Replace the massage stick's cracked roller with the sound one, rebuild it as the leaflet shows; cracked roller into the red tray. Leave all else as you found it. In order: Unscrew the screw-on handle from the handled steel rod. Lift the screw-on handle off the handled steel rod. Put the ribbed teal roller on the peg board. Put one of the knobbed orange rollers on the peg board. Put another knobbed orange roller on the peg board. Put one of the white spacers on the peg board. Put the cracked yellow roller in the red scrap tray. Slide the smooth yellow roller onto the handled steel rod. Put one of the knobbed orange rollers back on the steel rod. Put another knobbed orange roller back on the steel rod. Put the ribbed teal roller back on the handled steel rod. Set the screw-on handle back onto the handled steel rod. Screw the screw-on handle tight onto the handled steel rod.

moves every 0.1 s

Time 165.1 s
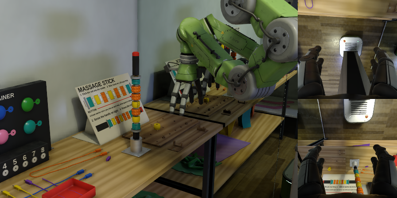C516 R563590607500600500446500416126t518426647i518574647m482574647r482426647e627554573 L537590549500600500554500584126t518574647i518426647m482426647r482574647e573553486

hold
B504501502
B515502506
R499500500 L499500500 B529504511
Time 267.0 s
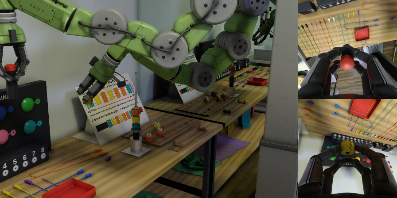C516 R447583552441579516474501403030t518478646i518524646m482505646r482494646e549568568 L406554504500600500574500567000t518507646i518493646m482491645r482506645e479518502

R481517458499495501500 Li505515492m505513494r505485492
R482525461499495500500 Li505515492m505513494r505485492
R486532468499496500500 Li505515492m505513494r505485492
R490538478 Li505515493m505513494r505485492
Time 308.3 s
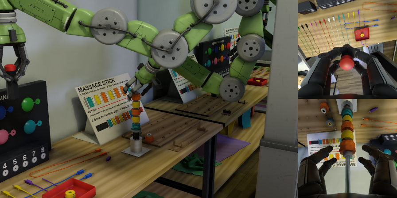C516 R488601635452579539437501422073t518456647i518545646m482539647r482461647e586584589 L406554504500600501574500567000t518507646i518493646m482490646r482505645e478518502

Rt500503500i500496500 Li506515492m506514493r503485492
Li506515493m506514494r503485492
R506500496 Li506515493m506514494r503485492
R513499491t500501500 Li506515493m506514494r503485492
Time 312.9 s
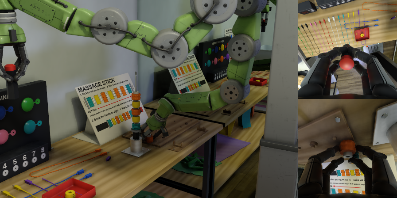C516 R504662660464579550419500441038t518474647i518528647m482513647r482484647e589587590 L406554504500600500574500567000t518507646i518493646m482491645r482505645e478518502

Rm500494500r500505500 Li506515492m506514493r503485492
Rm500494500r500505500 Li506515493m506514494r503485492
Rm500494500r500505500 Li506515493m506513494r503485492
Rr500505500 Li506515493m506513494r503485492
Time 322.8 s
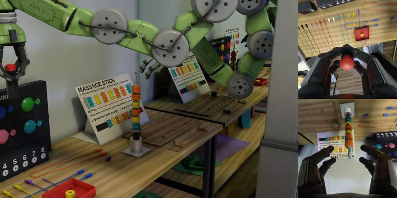C516 R507573622452578539436500423066t518459647i518541647m482540647r482460647e592580587 L406554504500600500574500567000t518507646i518493646m482491645r482506645e478518502

R491467532500505499500 Li506515492m506513494r504485492
R488478542500508499500 Li506515492m506513494r504485492
R486488549500509500500 Li506515492m506513494r504485492
R486495551501509501500 Li506515493m506513494r504485492
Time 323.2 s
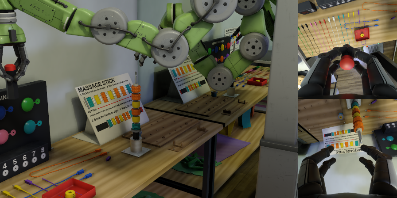C516 R501565641457579544428500430066t518459647i518541647m482540647r482460647e575574594 L406554504500600501574500567000t518507646i518493646m482491645r482506645e478518502

R486505550501509501500 Li506515493m506513494r504485492
R487515546500509500500 Li506515493m506513494r504485492
R489528537500507500500 Li506515492m506513494r504485492
R493540526501504501500 Li506515492m506513494r504485492
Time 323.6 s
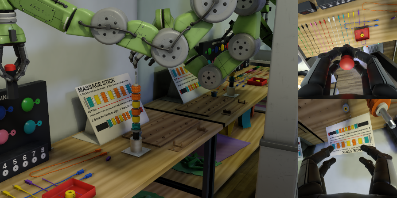C516 R495574659463580548421500439066t518459647i518541647m482540647r482460647e568575601 L406554504500600500574500567000t518507646i518493646m482491645r482506645e479518502

R497549514 Li506515492m506513494r504485492
R500552505 Li506515493m506513494r504485492
R501555501 Li506515493m506513494r504485492
R501556500 Li506515493m506513494r504485492
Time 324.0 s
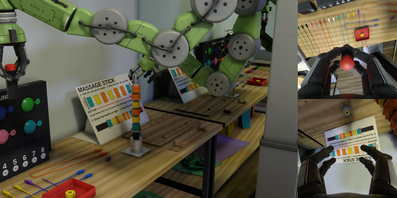C516 R495596662463579549420501440066t518459647i518541647m482540647r482460647e576581597 L406554504500600501574500567000t518507646i518493646m482491645r482506645e479518502

R501556500 Li506515493m506513494r504485492
R501556501 Li506515492m506513494r504485492
R500555501500500501500 Li506515492m506513494r504485492
R501555500 Li506515492m506513494r504485492
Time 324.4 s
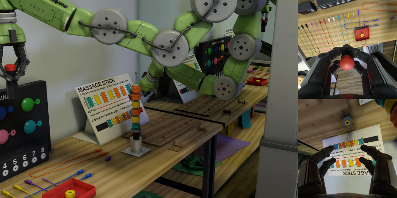C516 R494620663464579549420501440066t518459647i518541647m482540647r482460647e583584594 L406554504500600500574500567000t518507646i518493646m482491645r482506645e479518502

R501555499 Li506515493m506513494r504485492
R501555499 Li506515493m506513494r504485492
R500554501 Li506515493m506513494r504485492
R498550504 Li506515493m506513494r504485492
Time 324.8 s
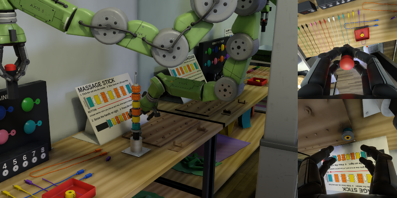C516 R494643664464579549420501440066t518459647i518541647m482540647r482460647e583585593 L406554504500600501574500567000t518507646i518493646m482491645r482506645e479518502

R497540505500500501500 Li506515492m506513494r504485492
R497527504 Li506515492m506513494r504485492
R499515502 Li506515492m506513494r504485492
R500505500 Li506515493m506513494r504485492
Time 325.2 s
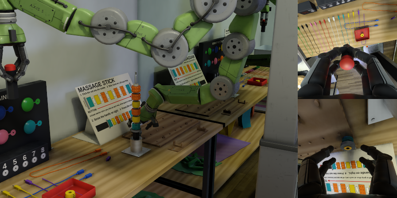C516 R492653666463579550420501440066t518459647i518541647m482540647r482460647e580584595 L406554504500600500574500567000t518507646i518493646m482491645r482506645e479518502

Li506515493m506513494r504485492
R501500499 Li506515493m506513494r504485492
Li506515492m506513494r504485492
Li506515492m506513494r504485492
Li506515492m506513494r504485492
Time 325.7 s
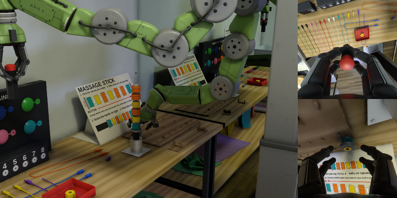C516 R492653665463579549420500440066t518459647i518541647m482540647r482460647e580584595 L406554504500600500574500567000t518507646i518493646m482491645r482506645e479518502

Li506515493m506513494r504485492
Rt500501500i500499500m500499500r500501500 Li506515493m506513494r504485492
R500503502t500505500i500495500m500495500r500505500 Li506515493m506513494r504485492
R497509506 Li506515492m506513494r504485492
R494514509t500505500i500495500m500495500r500505500 Li506515492m506513494r504485492
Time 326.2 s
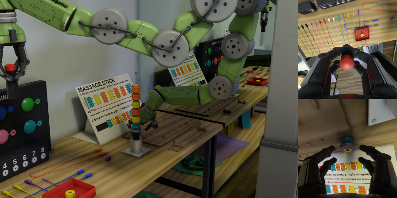C516 R492655666463579550420500440059t518462647i518538647m482537647r482463647e578584597 L406554504500600501574500567000t518507646i518493646m482491645r482506645e479518502

R492516510t500505500i500495500m500495500r500505500 Li506515492m506513494r504485492
R494514508t500505500i500495500m500495500r500505500 Li506515493m506513494r504485492
R497509506t500505500i500494500m500495500r500505500 Li506515493m506513494r504485492
R499504503t500506500i500494500m500494500r500505500 Li506515493m506513494r504485492
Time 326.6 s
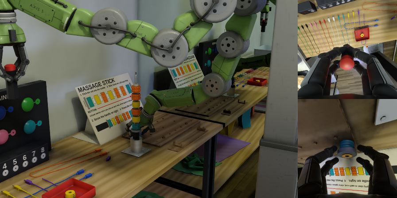C516 R488661670463579550420500440048t518468647i518532647m482532647r482468647e572582601 L405554504500600500574500567000t518507646i518493646m482491645r482506645e479518502

Rt500506500i500494500m500494500r500506500 Li506515492m506513494r504485492
Rt500506500i500494500m500494500r500506500 Li506515492m506513494r504485492
Rt500506500i500494500m500494500r500506500 Li506515492m506513494r504485492
Rt500506500i500494500m500494500r500506500 Li506515493m506513494r504485492
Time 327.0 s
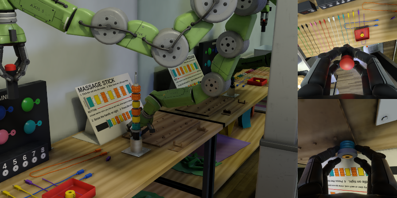C516 R488661670463579550420500440036t518475647i518526647m482525647r482474647e572582601 L406554504500600501574500567000t518507646i518493646m482491645r482506645e479518502

Rt500501500i500499500m500494500r500506500 Li506515493m506513494r504485492
Rt500500499i500499499m500494500r500506500 Li506515493m506513494r504485492
R500500500m500494500r500506500 Li506515492m506513494r504485492
Rm500494499r500506499 Li506515492m506513494r504485492
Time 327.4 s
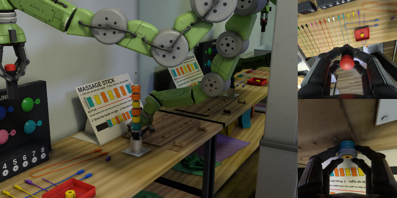C516 R488662670463579549420500440035t518475647i518526647m482517647r482482647e572582601 L406554504500600500574500567000t518507646i518493646m482491645r482506645e479518502

Rm500494500r500506500 Li506515492m506513494r504485492
Rm500494500r500505500 Li506515493m506513494r504485492
Rm500495500r500505500 Li506515493m506513494r504485492
Rm500494500r500506500 Li506515493m506513494r504485492
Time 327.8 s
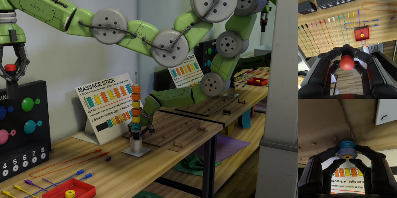C516 R488662670463579549420500440035t518475647i518526647m482511647r482489647e572582601 L406554504500600500574500567000t518507646i518493646m482491645r482506645e479518502

Rm500494500r500505500 Li506515492m506513494r504485492
Rm500495500r500505500 Li506515492m506513494r504485492
Rt500503499i500495499m500497498r500503498 Li506515492m506513494r504485492
Rt500507498i500490497m500492495r500508495 Li506515492m506513494r504485492
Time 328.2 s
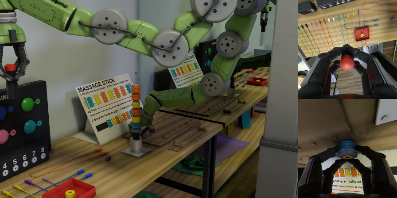C516 R488662670463579549420500440035t518475647i518526647m482506647r482493647e572582601 L406554504500600500574500567000t518507646i518493646m482491645r482506645e479518502

Rt500510497i500485495m500488493r500512493 Li506515493m506513494r504485492
R501497500i500486496 Li506515493m506513494r504485492
R501492500t500510497 Li506515493m506513494r504485492
R501484499 Li506515492m506513494r504485492
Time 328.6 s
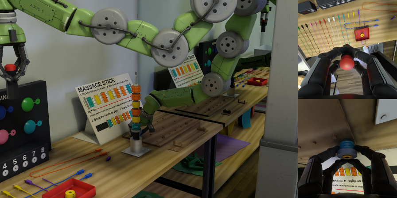C516 R488660670463579549420500440032t518476646i518524646m482505646r482494645e572582601 L406554504500600500574500567000t518507646i518493646m482491645r482506645e479518502

R501473498 Li506515492m506513494r504485492
R501463497 Li506515492m506513494r504485492
R501455495501499501500 Li506515492m506513494r504485492
R501450494501498501500 Li506515492m506513494r504485492
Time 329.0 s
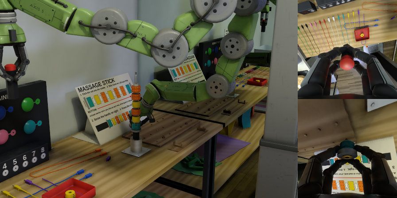C516 R488646669462578550420500439032t518476646i518524646m482505646r482494645e577583597 L406554504500600500574500567000t518507646i518493646m482491645r482506645e479518502

R501449494 Li506515493m506513494r504485492
R501448495500499500500 Li506515493m506513494r504485492
R501448495 Li506515493m506513494r504485492
R501448495 Li506515492m506513494r504485492
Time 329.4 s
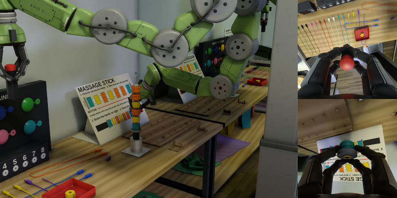C516 R488624666461578549422500438032t518476646i518524646m482505646r482494645e579583596 L406554504500600500574500567000t518507646i518493646m482491645r482506645e479518502

R500448495500499500500 Li506515492m506513494r504485492
R500448495 Li506515492m506513494r504485492
R501448496500499499500 Li506515492m506513494r504485492
R501447496 Li506515492m506513494r504485492
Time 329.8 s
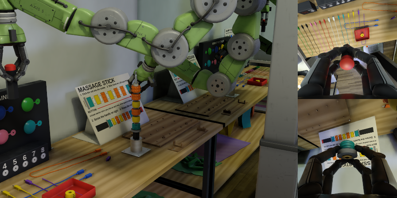C516 R488602663460578549423500437032t518476646i518524646m482505646r482494645e576581597 L406554504500600500574500567000t518507646i518493646m482491645r482506645e479518502

R501448495500499500500 Li506515493m506513494r504485492
R501447494 Li506515493m506513494r504485492
R501448492 Li506515492m506513494r504485492
R501450487500499499500 Li506515492m506513494r504485492
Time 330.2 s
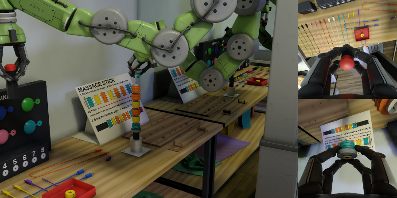C516 R488582661459578548423500436032t518476646i518524646m482505646r482494645e569577600 L406554504500600500574500567000t518507646i518493646m482491645r482506645e479518502

R501457478500496499500 Li506515492m506513494r504485492
R501466470499493500500 Li506515492m506513494r504485492
R501478462499490499500 Li506515492m506513494r504485492
R502488460499489499500 Li506515492m506513494r504485492
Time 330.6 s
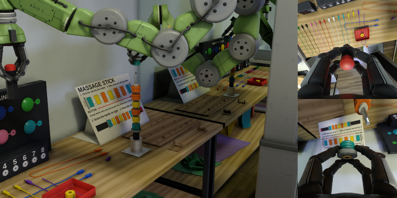C516 R488566650456578545428500430032t518476646i518524646m482505646r482494645e565572599 L406554504500600500574500567000t518507646i518493646m482491645r482506645e479518502

R502498465499491499500 Li506515493m506513494r504485492
R501506474499494500500 Li506515493m506513494r504485492
R501510483500497500500 Li506515492m506513494r504485492
R501510491 Lt499490495i506515492m506513494r504485492
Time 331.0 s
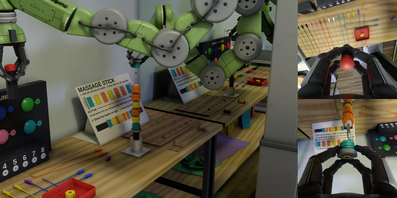C516 R488567636452578539437500422032t518476646i518524646m482505646r482494645e569574595 L406554504500600501574500567000t518507646i518493646m482491645r482506645e479518502

R501506496 Li506515492m506513494r504485492
Li506515493m506513494r504485492
Li506515493m506513494r504485492
Li506515493m506513494r504485492
R502500500 Li506515492m506513494r504485492
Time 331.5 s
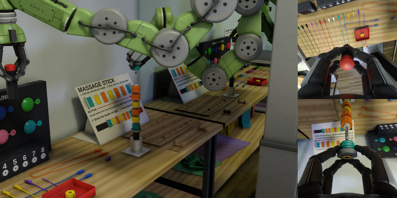C516 R488569634452579539437500422032t518476646i518524646m482505646r482494645e570575594 L406554504500600501574500567000t518506646i518493646m482491645r482505645e479518502

Li506515492m506513494r504485492
Li506515492m506513494r504485492
Li506515493m506513495r504485492
Li506515493m506513494r504485492
Li506515493m506513494r504485492
R503499501 Li506515493m506513494r504485492
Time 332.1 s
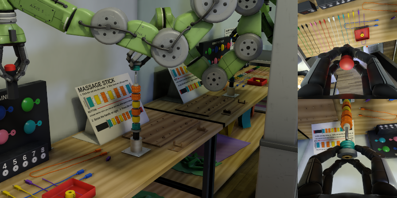C516 R488569634452579539437500422032t518476646i518524646m482505646r482494645e570575594 L406554504500600501574500567000t518506646i518493646m482490645r482505645e479518502

Li506515492m506513494r504485492
Li506515492m506513494r504485492
Li506515493m506513494r504485492
Lt499491496i506515493m506513494r504485492
Li506515493m506513494r504485492
R501501500 Li506515493m506513494r504485492
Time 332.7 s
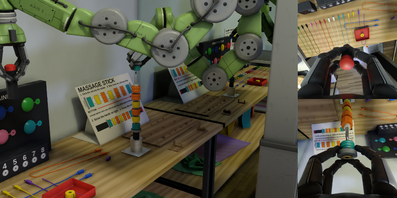C516 R488569634452579539437500422032t518476646i518524646m482505646r482494645e570575594 L406554504500600501574500567000t518507646i518493646m482490645r482505645e479518502

R501504500 Li506515492m506513494r504485492
R501507500 Li506515492m506513494r504485492
R501509500 Li506515492m506513494r504485492
R501510500 Li506515493m506513494r504485492
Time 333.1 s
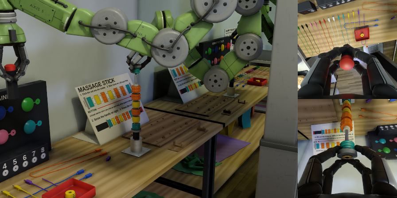C516 R488572634452579539437500422032t518476646i518524646m482505646r482494645e571576594 L406554504500600501574500567000t518507646i518493646m482491645r482505645e479518502

R502511501 Li506515493m506513494r504485492
R502511501 Li506515493m506513494r504485492
R502511500 Li506515492m506513494r504485492
R502511500 Li506515492m506513494r504485492
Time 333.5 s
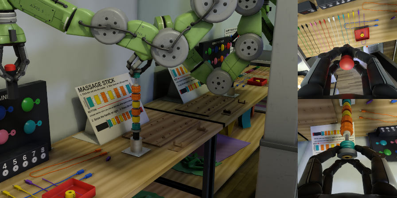C516 R488577634452579539437500422032t518476646i518524646m482505646r482494645e574578593 L406554504500600500574500567000t518507646i518493646m482491645r482505645e479518502

R502511500 Li506515492m506513494r504485492
R502511500 Li506515493m506513494r504485492
R502509500 Li506515493m506513494r504485492
R502508501 Li506515493m506513494r504485492
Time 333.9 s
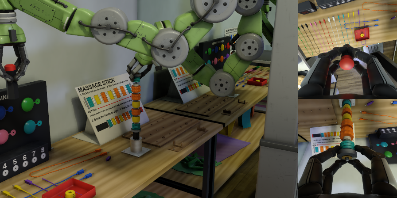C516 R488582634452579539437500422032t518476646i518524646m482505646r482494645e577579592 L406554504500600500574500567000t518507646i518493646m482491645r482505645e479518502

R502508501 Li506515492m506513494r504485492
R502505501 Li506515492m506513494r504485492
Li506515492m506513494r504485492
Li506515493m506513494r504485492
Li506515493m506513494r504485492
Rt500509497i500489497m500490495r500510495 Li506515493m506513494r504485492
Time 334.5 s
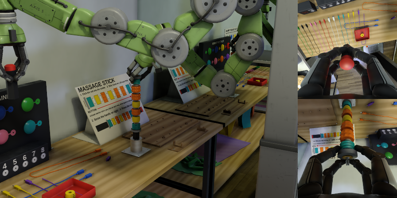C516 R488584635452579539437500422032t518476646i518524646m482505646r482494645e578580592 L406554504500600501574500567000t518507646i518493646m482491645r482505645e479518502

Rt500504499i500495499m500495498r500505498 Li506515492m506513494r504485492
R502500500t500499500i500501500m500501500r500499500 Li506515492m506513494r504485492
Li506515492m506513494r504485492
Rt500498500i500501500m500502500r500498500 Li506515493m506513494r504485492
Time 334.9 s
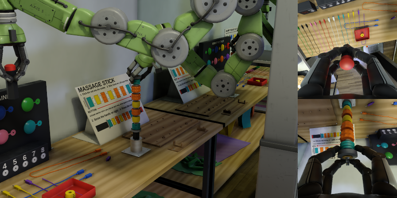C516 R488584635452579539437500422035t518475646i518526646m482507646r482492646e578580592 L406554504500600501574500567000t518507646i518493646m482491645r482505645e479518502

Rt500498500i500502500m500502500r500498500 Li506515493m506513494r504485492
Rt500496500i500504500m500503500r500496500 Li506515493m506513494r504485492
Rt500491500i500509500m500515500r500485500 Li506515493m506513494r504485492
Rt500486500i500514500m500526501r500474501 Li506515492m506513494r504485492
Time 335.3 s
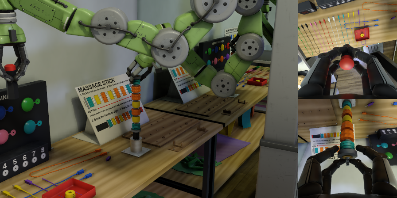C516 R488584635452579539437500422041t518471646i518529647m482510646r482489646e578580592 L406554504500600501574500567000t518507646i518493646m482491645r482505645e479518502

Rt500483500i500517500m500529501r500472501 Li506515492m506513494r504485492
Rm500522500r500479500 Li506515492m506513494r504485492
Rt500495500i500506500 Li506515493m506513494r504485492
Rt500501500i500501500r500495500 Li506515493m506513494r504485492
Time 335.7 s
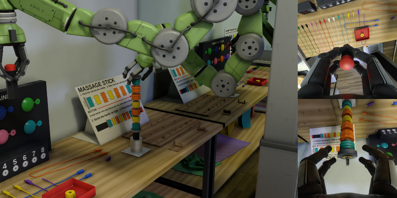C516 R488584635452579539437500422076t518454647i518546647m482541647r482459646e578580592 L406554504500600501574500567000t518507646i518493646m482491645r482505645e479518502

Rt500503500i500497500 Li506515493m506513494r504485492
Rt500503500m500501500 Li506515493m506513494r504485492
R506499497 L506499506500501500500i506515492m506513494r504485492
R512498492 L511499514500503500500i506515492m506513494r504485492
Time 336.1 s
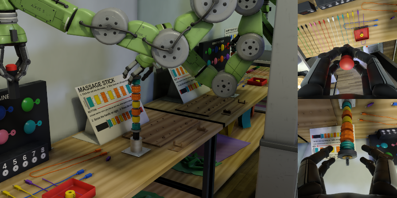C516 R489584633452579539437500422071t518457647i518543647m482542647r482457647e579580591 L407554506500600501575499566000t518507646i518493646m482491645r482505645e479518502

R522497484 L518499525500506500500i506515492m506513494r504485492
R531496477 L525498536500509501500i506515493m506513494r504485492
R535496474 L530498542500511500500i506515493m506513494r504485492
R535496474e528503493 L532499545500512500500i506515493m506513494r504485492
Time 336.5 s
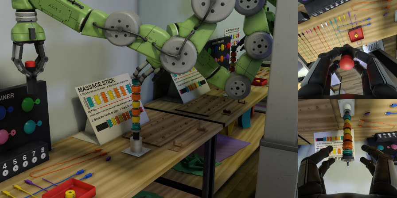C516 R502582624452578539437500422070t518457647i518543647m482543647r482457647e590581588 L417554521499600501583500555000t518507646i518493646m482491645r482505645e487520508

R527497479 L532500546500512499500i506515493m506513494r504485492
R518498485 L531501547500512499500i506515493m506513494r504485492
R510499492 L530500546500512499500i506515492m506513494r504485492
L530501546500512499500i506515492m506513494r504485492
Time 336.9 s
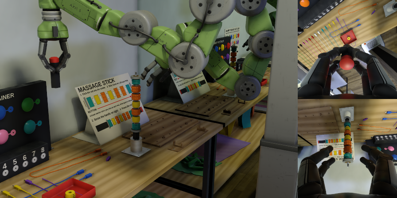C516 R509582618452578539437500422070t518457647i518543647m482543647r482457647e598582586 L430555541499600500592500540000t518507646i518493646m482491645r482505645e497520516

R502500499 L531500546500512499500i506515492m506513494r504485492
L531500545500512500500i506515493m506513494r504485492
L532500545500512500500i506515493m506513494r504485492
L532500545501512499500i506515493m506513494r504485492
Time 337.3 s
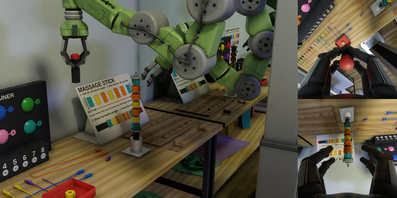C516 R509582618452579539437500422070t518457647i518543647m482543647r482457647e598582586 L443555560499600500597501523000t518507646i518493646m482491645r482505645e505521523

L531500545501511499500i506515493m506513494r504485492
L530500545500511499500i506515493m506513494r504485492
L530499545500512500500i506515493m506513494r504485492
L531499545501512500500i506515492m506513494r504485492
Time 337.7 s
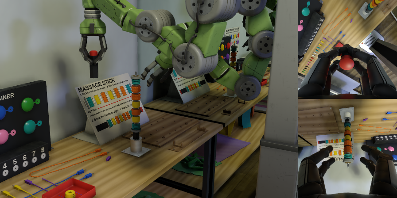C516 R509582618452579539437500422070t518457647i518543647m482543647r482457647e598582586 L456555580500600499600500505000t518507646i518493646m482491645r482505645e509520532

L531500545501512500500i506515492m506513494r504485492
L531500544501512500500i506515493m506513494r504485492
R501499499 L531500544501512500500i506515493m506513494r504485492
L530500544501512499500i506515493m506513494r504485492e506499525
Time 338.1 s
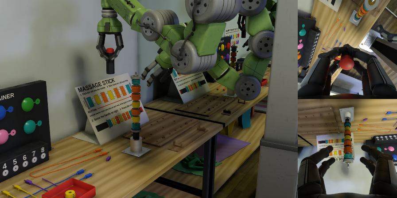C516 R509582618452579539437500422070t518457647i518543647m482543647r482457647e598582586 L469556600500600500599500487000t518507646i518493646m482491645r482505645e513521542

L530500544501512500500i506515493m506513494r504485492e506497527
L530500544501511500500i506515493m506513494r504485492e507497528
L530500544501511500500i506515492m506513494r504485492
L530499544501512500500i506515492m506513494r504485492
